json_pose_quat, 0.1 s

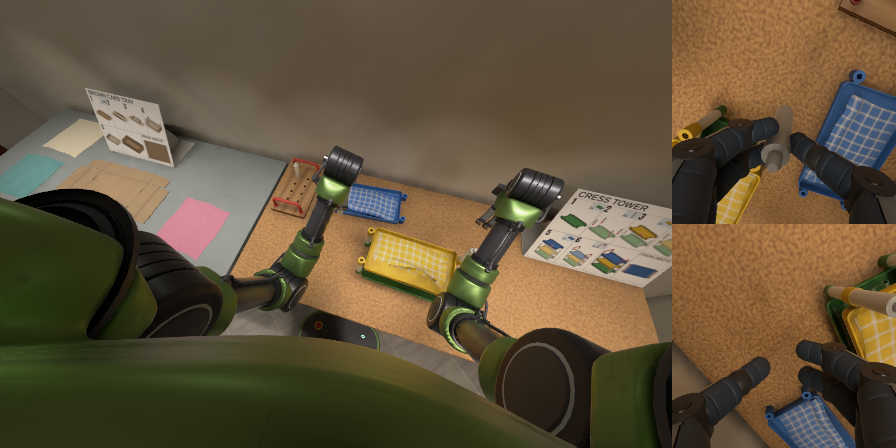R 536 -371 251, 0 0 -100, -86 50 0, 21, tips 0 -20 145, 12 18 146, -12 18 147. L 496 89 248, -8 -1 -100, 97 22 -8, 8, tips 0 11 144, 12 -13 145, -12 -15 146. Base. Camera 96 13 870, 45 10 -89, 22 -97 0
{"right": {"position": [0.536, -0.371, 0.251], "rotation": [0.000, 0.499, -0.867, -0.003], "gripper": 0.021, "thumb": [0.000, -0.020, 0.145], "index": [0.012, 0.018, 0.146], "middle": [-0.012, 0.018, 0.147]}, "left": {"position": [0.496, 0.089, 0.248], "rotation": [0.026, -0.625, -0.779, 0.028], "gripper": 0.008, "thumb": [0.000, 0.011, 0.144], "index": [0.012, -0.013, 0.145], "middle": [-0.012, -0.015, 0.146]}, "base": [0.000, 0.000, 0.000]}

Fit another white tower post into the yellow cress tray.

{"right": {"middle": [-0.012, 0.019, 0.147]}, "left": {"position": [0.444, 0.051, 0.248], "rotation": [0.028, -0.659, -0.751, 0.026], "gripper": 0.000, "thumb": [0.000, -0.015, 0.130], "index": [0.012, 0.008, 0.134], "middle": [-0.012, 0.012, 0.132]}}
